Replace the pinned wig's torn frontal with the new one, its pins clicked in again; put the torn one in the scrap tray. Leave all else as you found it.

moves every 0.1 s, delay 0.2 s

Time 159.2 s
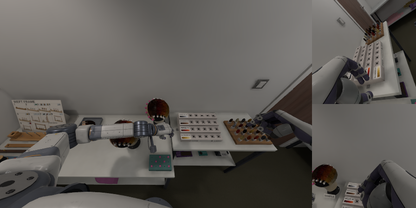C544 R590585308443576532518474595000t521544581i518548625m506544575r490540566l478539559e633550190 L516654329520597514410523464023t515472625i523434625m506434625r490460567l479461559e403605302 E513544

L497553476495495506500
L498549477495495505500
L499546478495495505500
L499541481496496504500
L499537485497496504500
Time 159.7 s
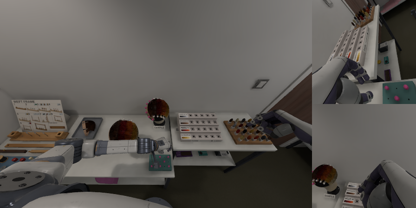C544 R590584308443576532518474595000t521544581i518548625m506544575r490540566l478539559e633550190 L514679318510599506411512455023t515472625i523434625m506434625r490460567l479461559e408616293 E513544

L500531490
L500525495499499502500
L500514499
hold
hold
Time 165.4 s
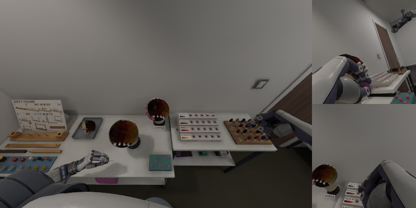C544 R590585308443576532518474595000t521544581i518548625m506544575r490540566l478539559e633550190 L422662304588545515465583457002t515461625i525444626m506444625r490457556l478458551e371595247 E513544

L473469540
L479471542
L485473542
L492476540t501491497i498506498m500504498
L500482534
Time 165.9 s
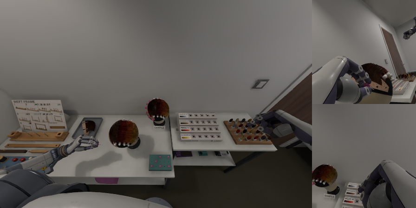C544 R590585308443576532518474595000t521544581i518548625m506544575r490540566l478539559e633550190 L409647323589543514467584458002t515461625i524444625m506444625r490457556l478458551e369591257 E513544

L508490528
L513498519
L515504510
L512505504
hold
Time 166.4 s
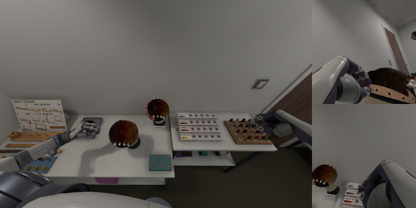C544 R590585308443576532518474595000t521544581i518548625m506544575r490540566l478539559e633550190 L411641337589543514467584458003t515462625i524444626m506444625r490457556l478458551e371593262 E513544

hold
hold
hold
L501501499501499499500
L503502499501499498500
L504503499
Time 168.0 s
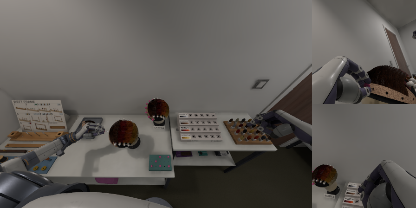C544 R590585308443576532518474595000t521544581i518548625m506544575r490540566l478539559e633550190 L415644338590541516469585458003t515462625i524444626m506444625r490457556l478458551e372596262 E513544

L505503500
L504503501
L505503501
L500500500t501488496i498507497m500505498
hold
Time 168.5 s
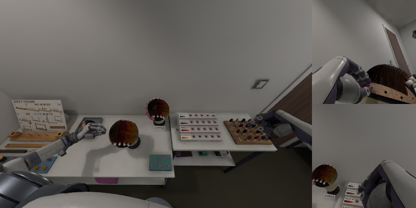C544 R591584308443576532518474595000t521544581i518548625m506544575r490540566l478539559e634550190 L417645338590541516469585458003t515462625i524444625m506444625r490457556l478458551e373597262 E513544

L498498500
Li499507498
hold
hold
L499499501t500493498i499504499m500503499
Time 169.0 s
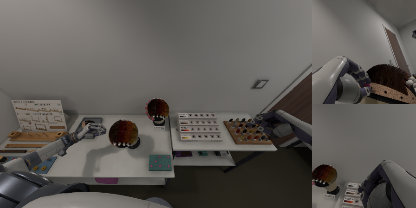C544 R590585308443576532518474595000t521544581i518548625m506544575r490540566l478539559e633550190 L417645338590541515468585458003t515461625i524444626m506444625r490457556l478458551e372596262 E513544

L500497501499500501500t500499500i499500500m500501500
L498497501t500502500i500498500m500498500
L496497500t500504500i500496500m500496500
L493496499t500507499i500493499m500493499r500501501l500501501
L491495499r500503503l500500503
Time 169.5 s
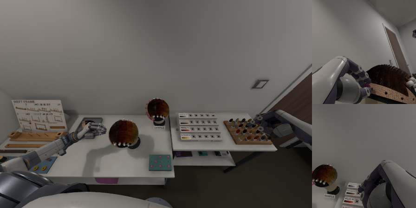C544 R590585308443576532518474595000t521544581i518548625m506544575r490540566l478539559e633550190 L417644338590542515468584457007t515464625i524442626m506442626r490457556l478458551e372595262 E513544

L491495499i500498500m500498500r500502506l500502505
L493496499500501500500t500501500l500501503
L496498499r500500503l501502504
Lr500500502
Lr500500502l501501503
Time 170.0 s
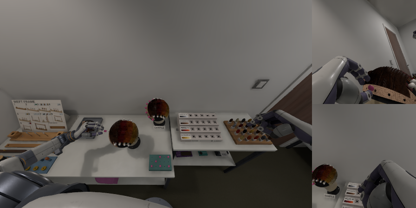C544 R590585308443576532518474595000t521544581i518548625m506544575r490540566l478539559e633550190 L413642338590542515467585458018t515470624i524437626m506437626r490460562l478460556e371593262 E513544

Lr500500502
Lr500500502l500500502
Lt500495500i500506500m500506500r500500502l500500501
hold
Lt500495500i500506500m500506500
Lt500495500i499506500m500506500
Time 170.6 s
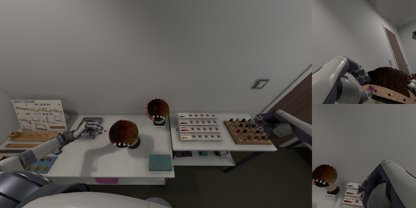C544 R590585308443576532518474595000t521544581i518548625m506544575r490540566l478539559e633550190 L413642338590542514467584458010t515466624i524442626m506442626r490460566l479461560e371593262 E513544

L504502500t500496500i500506500m500506500
L511506501t500495500i500505499
L515508502t500495500m500503499
L514508502t500498499i499503499m500502499
L511506502500500501500t501493497i499505499m500504498r500500499l500500499
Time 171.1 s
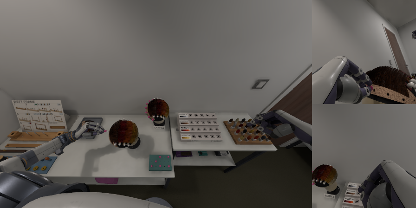C544 R591585308443576532518474595000t521544581i518548625m506544575r490540566l478539559e634550190 L416643338590542514467585458000t515460625i524449625m506449626r490460566l479461560e372595262 E513544

L511506502r500500498l500499498
L512506502r500500497
L514506502500500500500l501499498
L512505501
hold
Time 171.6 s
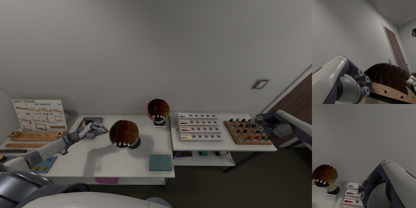C544 R591584308443576532518474595000t521544581i518548625m506544575r490540566l478539559e634550190 L419645339589542515467584458000t515460624i524451625m507450625r490460563l479460557e373597263 E513544

hold
hold
hold
L504501499t501495498i499501499m499501499r500499499
L500498499t501502500i501493501m500495500r500500501l500501501
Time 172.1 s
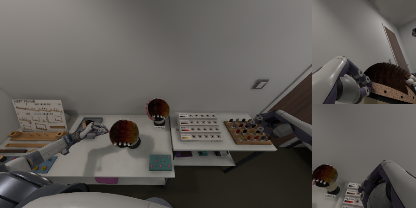C544 R591584308444576532518474595000t521544581i518548625m506544575r490540566l478539559e634550190 L420646339590542515467585458000t515460624i524451625m507450625r490460563l479460557e374597263 E513544

L495496498t500509500i501487501m500487500r500500502l500500502
L491493497t500512501i500485501m500485501l500501502
L485491491t500510501i499488500m500488501r500500502l500500502
L483490484i499494499m500495500r500500502
L490493470m500499500l500500501
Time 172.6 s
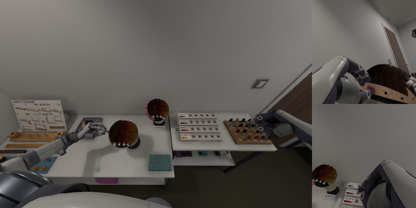C544 R590585308443576532518474595000t521544581i518548625m506544575r490540566l478539559e633550190 L416643337589542515467584458020t515470624i524436626m506435625r490460565l479461559e371594262 E513544

L501497458
L514502450
L522506449
L529510451
L533514455500500501500
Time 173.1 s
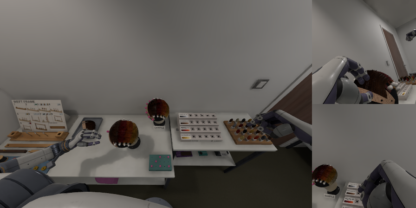C544 R590585308443576532518474595000t521544581i518548625m506544575r490540566l478539559e633550190 L418642318589542515467584458023t515472625i524434625m506434625r490460566l479461560e365583253 E513544

L538516460499500504500
L542518465499500508500
L546519471498501512500
L548521476498501515500
L550522483497500518500
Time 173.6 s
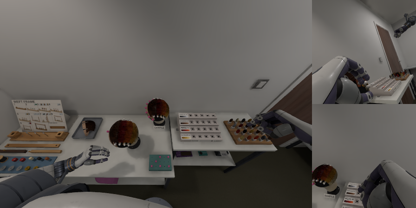C544 R591585308443576532518474595000t521544581i518548625m506544575r490540566l478539559e633550190 L436651299585551514459580456023t515472625i524434625m506434625r490460566l479461560e364581245 E513544

L551525489497500520500
L551525496497500520500
L550526501497500520500
L549526507497500520500
L548527511497500521500
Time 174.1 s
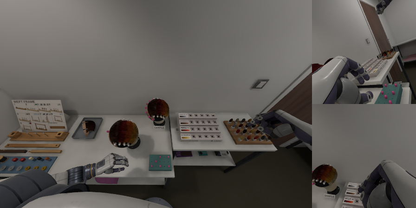C544 R590585308443576532518474595000t521544581i518548625m506544575r490540566l478539559e633550190 L460663294565575511437562453023t515472625i524434625m506434625r490460566l479461560e367587244 E513544

L546527516497500521500
L545527519497500520500
L544528522498500520500
L543530524497500520500e536535551
L540531525497500520500
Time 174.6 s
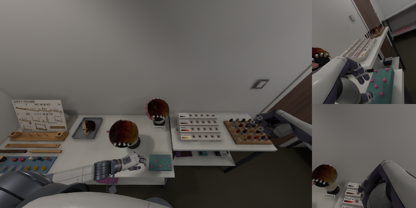C544 R591585308443576532518474595000t521544581i518548625m506544575r490540566l478539559e633550190 L482677301537593507420536451023t515472625i524434625m506434625r490460566l479461560e377603261 E513544

L537531524497500518500
L530529522498500516500
L524529519498500514500
L514527513499500510500
L507526507
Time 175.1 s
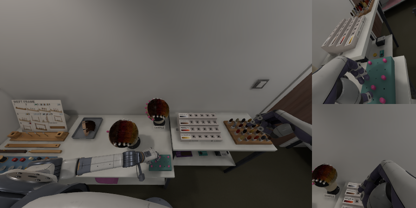C544 R590585308443576532518474595000t521544581i518548625m506544575r490540566l478539559e633550190 L497692311509600503414509450023t515472625i524434625m506434625r490460566l479461560e397617279 E513544

L502522502500500501500
L500517500
L500509500
hold
hold
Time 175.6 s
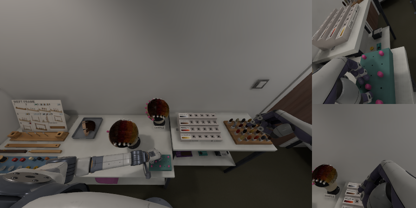C544 R591584308443576532518474595000t521544581i518548625m506544575r490540566l478539559e633550190 L499702313505600503413505450023t515472625i524434625m506434625r490460566l479461560e403621279 E513544

hold
Lt500499499
Lt500493500i500504501m500505500
Lt500494500i500504500
Li500505500m500505500
Lt500494500i500506500m500505500
Lt500495500i500505500m500505500
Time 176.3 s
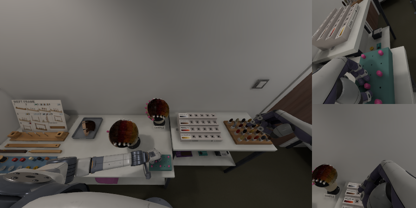C544 R590584308443576532518474595000t521544581i518548625m506544575r490540566l478539559e633550190 L499702313505600503413505450015t515468625i524437626m506439625r490460566l479461560e403621279 E513544

Lt500494500i500506500m500506500
Li500506500m500506500
Lt500496499i499502499m500501499
L500501500t501491497i499503498m500502498r500500498l500500498
Lr500500497
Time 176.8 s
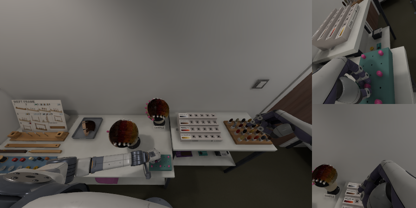C544 R590585308443576532518474595000t521544581i518548625m506544575r490540566l478539559e633550190 L499702313505600503413506450005t515464626i525444626m506445627r490460566l479461560e403621279 E513544

Lt501492497m500503498l501500497
Lr500500497
Lr500500497l501499498
Lt501492497i499504498m499504498l500500498
L500498500t501489497i498505498m499505498r500500497l500500498
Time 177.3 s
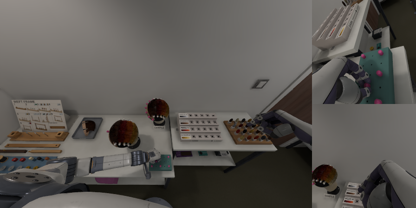C544 R590585308443576532518474595000t521544581i518548625m506544575r490540566l478539559e633550190 L499702313505600503413505450004t515462624i524443625m507444625r491460562l479461557e403621279 E513544

L500495500t501489496i498506498l500500498
L500490500r499500497l500499498
L500486500r499499498l500499498
L500479500m500505498l500499498
L498473499
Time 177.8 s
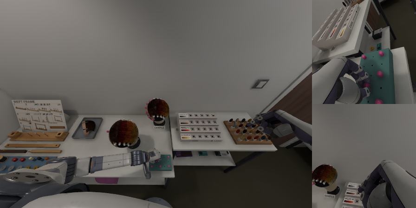C544 R590585308443576532518474595000t521544581i518548625m506544575r490540566l478539559e633550190 L499700313505600503413506450003t515461624i524443625m506444625r490460558l479460553e402620280 E513544

L486470492501499496500r500499499l500499498
L472472483503497490500
L457476476505495486500
L449480474506495485500r500499499
L449484476505495486500e458468446
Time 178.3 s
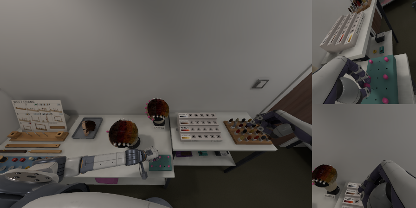C544 R590585308443576532518474595000t521544581i518548625m506544575r490540566l478539559e633550189 L494688310510599505415511449003t515462624i524443625m506445625r490458557l478458551e393615276 E513544

L453487480504496486500e468470446
L457489483504497487500e479477441
L456490485504497488500
L454489486504496488500
L449487487505495487500
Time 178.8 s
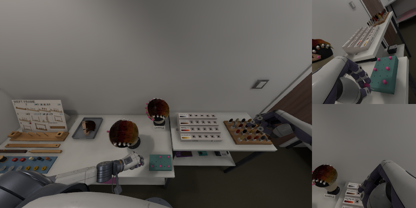C544 R590585308443576532518474595000t521544581i518548625m506544575r490540566l478539559e633550190 L471679300534593515425536445003t515462624i524443625m506445625r490458556l478458551e374600243 E513544

L444485489505495485500
L440482493506494483500e508485451
L439480498506494482500e508489463
L440478503506494482500
L442476508507494482500
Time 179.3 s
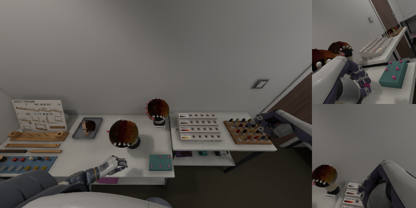C544 R590584308443576532518474595000t521544581i518548625m506544575r490540566l478539559e633550190 L447671296554580526441558443003t515462624i524443625m506445625r490458556l478458551e376593218 E513544

L446474514507494481500
L449473520507493480500
L454472526506493480500
L461472531506493481500
L471475533506494483500
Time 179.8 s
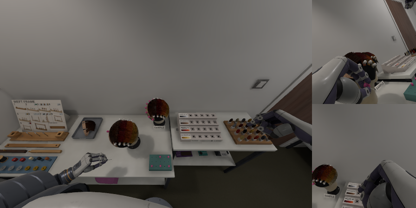C544 R590584308443576532518474595000t521544581i518548625m506544575r490540566l478539559e633550190 L421657303572557540468578446003t515462624i524443625m506445625r490458556l478458551e377594217 E513544

L480479534506495484500
L492486531505496487500
L503492527504497490500
L510498521502498493500t500490497i499507498m500504498r500499500
L513503514
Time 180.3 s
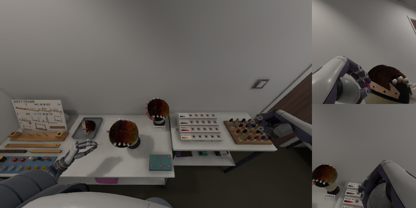C544 R591584308443576532518474595000t521544581i518548625m506544575r490540566l478539559e633550190 L411646319580533550494588452003t515462624i524443625m506445625r490458556l478458551e379603226 E513544

L510504508500499499500
L505503503
hold
hold
hold
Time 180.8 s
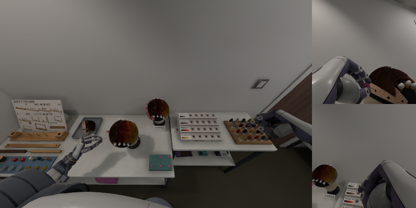C544 R590584308443576532518474595000t521544581i518548625m506544575r490540566l478539559e633550190 L415647324581528552499588453003t514462624i524444625m506445625r490457556l478458551e381607228 E513544

L502502500501500499500
L503503501502499499500
L504503502501499499500
L503502502
L503501501
L502501501
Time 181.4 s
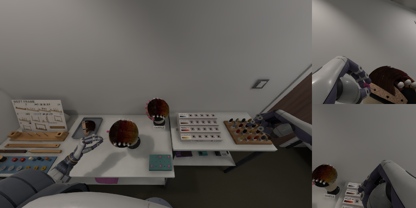C544 R590584308443576532518474595000t521544581i518548625m506544575r490540566l478539559e633550190 L417648325581527553501589454003t514462624i524444625m506445625r490457556l478458551e382608228 E513544

L502500501
L501500501
L502500501
L502501501
L503501502
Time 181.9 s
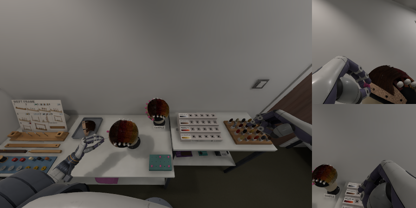C544 R590584308443576532518474595000t521544581i518548625m506544575r490540566l478539559e633550190 L417648325581527553501589454003t514462624i524444625m506445625r490457556l478458551e383609229 E513544

L503502502t502489497
L504502503
L504502503
L504501503
L505502503
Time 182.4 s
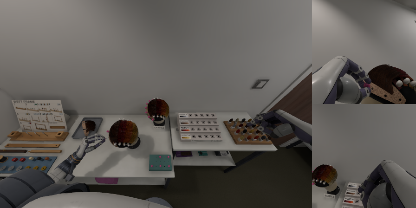C544 R590584308443576532518474595000t521544581i518548625m506544575r490540566l478539559e633550190 L419649326581526553501589454003t514462624i524444625m506445625r490457556l478458551e383610229 E513544

L506502503
L505502503
hold
L502501501
L500500500
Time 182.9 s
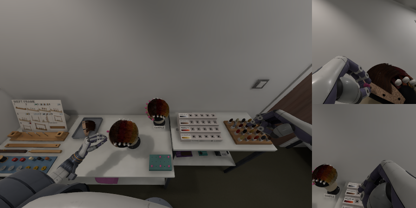C544 R591584308443576532518474595000t521544581i518548625m506544575r490540566l478539559e633550190 L421649327581526553501589454003t514462624i524444625m506445625r490457556l478458551e384611230 E513544

hold
Li498507497
hold
hold
hold
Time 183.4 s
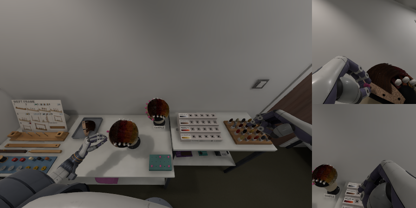C544 R590584308443576532518474595000t521544581i518548625m506544575r490540566l478539559e633550190 L421649327581527553501589454003t514462624i524444625m506444625r490457556l478458551e384611230 E513544

L500499501499501501500t501495498i499504499m500502499
L500498501t500501500i500501500m500501500
L499498500t500502500i500498500m500498500
L497498499t500504500i500496500m500495500
L494497497t500506500i500493500m500493500r500501502l500501501
L492497495t501505500i500494500m500494500r500500504l501502505
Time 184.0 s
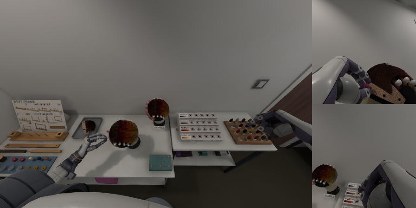C544 R590584308443576532518474595000t521544581i518548625m506544575r490540566l478539559e633550190 L420649327581528552499588453008t514465625i524442625m506442625r490457556l478458551e383609230 E513544

L492497495t501503500i500498500m500497500r500501504l500501504
L493498496l501502504
L496498498r500503504l500501504
Lr500502505l501501504
hold
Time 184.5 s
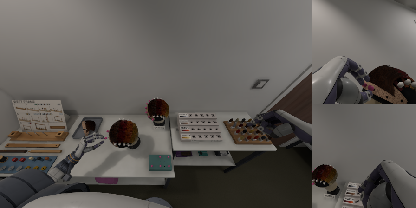C544 R590584308443576532518474595000t521544581i518548625m506544575r490540566l478539559e633550190 L417647325581528552499588453017t515469625i524438625m506437625r490459561l479461556e382608229 E513544

hold
L500500499500500501500t500494500i500505500m500504500r500500501l500500501
Lr500500501
Lt500494500i500505500m500504500
L501501501t500495500i500506500m500504500
L504502503t500495500i500505500m500504500
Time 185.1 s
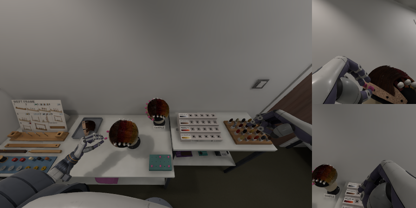C544 R590584308443576532518474595000t521544581i518548625m506544575r490540566l478539559e633550190 L417647325581528552499589453009t515465625i524442626m506440625r490460566l479461560e381607229 E513544

L508504505t500495500i500506500m500504500
L509504506t500496500m500505500
L508504505m500505500
L508503505t500495498i499504498m500501499
L509503505t501491497i498505498m500502498r500500498l500499498
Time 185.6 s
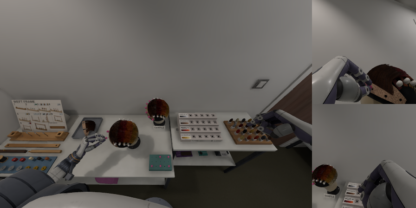C544 R591584308443576532518474595000t521544581i518548625m506544575r490540566l478539559e634550190 L419648327581528552499589454000t515459625i525448626m506446626r490460566l479461560e383609230 E513544

L510503505i498505498
L510502505t502492497r500500497l501500498
Lr500499498l501500498
L507501504
hold
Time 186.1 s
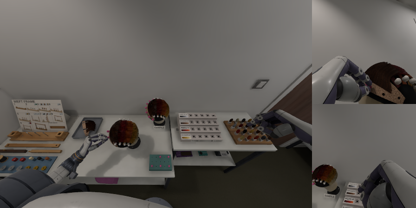C544 R591584308443576532518474595000t521544581i518548625m506544575r490540566l478539559e634550190 L422650328581528552499589453000t514459624i524449626m506447624r490460563l479461557e384610231 E513544

hold
L502499501r500500499
L498497498t502497499i499500499m501498500r499500500
L494495496t501506500i501492500m501492500r500500502l500500502
L490494493t501512500i501487500m501489500r500501503
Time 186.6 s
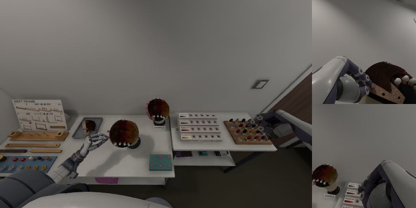C544 R591584308443576532518474595000t521544581i518548625m506544575r490540566l478539559e634550190 L422650328581528552499588453000t514459624i524449626m506446625r490459562l479460556e384610231 E513544

L486495486499501502500t501513500i500487500m500490501r500501503
L485498479498502505500r500500502l500500502
L493505472496503510500t500504500
L507513466495505514500
L522521464494506517500
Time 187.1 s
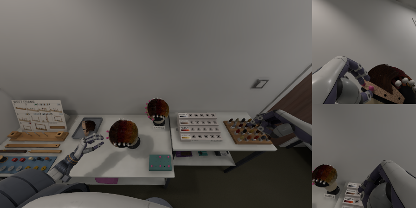C544 R591584308443576532518474595000t521544581i518548625m506544575r490540566l478539559e634550190 L416648322580533550494587452022t515472624i524435625m506435625r490460566l479461559e379603226 E513544

L533525465494506519500
L541527469493506519500
L546527473493506519500
L550526479493506519500
L552525483494506518500
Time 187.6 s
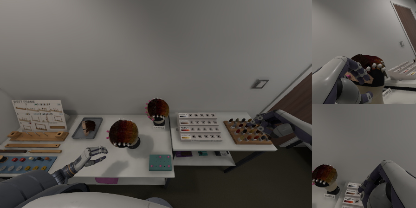C544 R590584308443576532518474595000t521544581i518548625m506544575r490540566l478539559e633550190 L429660305570560538465576445023t515472624i524434625m506434625r490460566l479461560e377595218 E513544

L554524488494506517500
L556523492494506517500
L559522496494506517500
L559520499494506517500
L557519502494505516500
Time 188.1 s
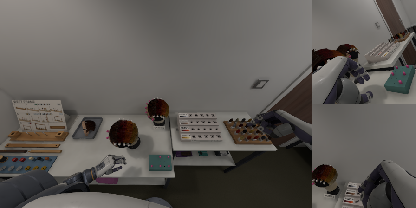C544 R590584308443576532518474595000t521544581i518548625m506544575r490540566l478539559e633550190 L455673298552582525439556443023t515472624i524434625m506434625r490460566l479461560e376598225 E513544

L553517505495504515500
L552517507495504514500e513524568
L552517509495505515500e524528565
L553518510494505515500e534530561
L553519511494506515500
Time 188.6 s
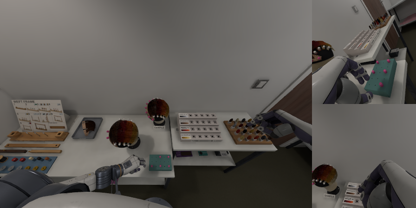C544 R591584308443576532518474595000t521544581i518548625m506544575r490540566l478539559e633550190 L481682299531594514424533445023t515472624i524434625m506434626r490460566l479461560e381610254 E513544

L549520512495505514500
L543521513495505513500
L532523510496503511500
L519525507498502507500
L508524502
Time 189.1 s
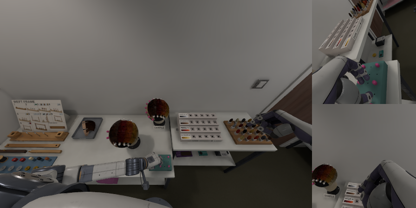C544 R590585308443576532518474595000t521544581i518548625m506544575r490540566l478539559e633550190 L503693304509600504414509450023t515472624i524434625m506434626r490460566l479461560e402622276 E513544

L501520501
L499513500
hold
L500502500
hold
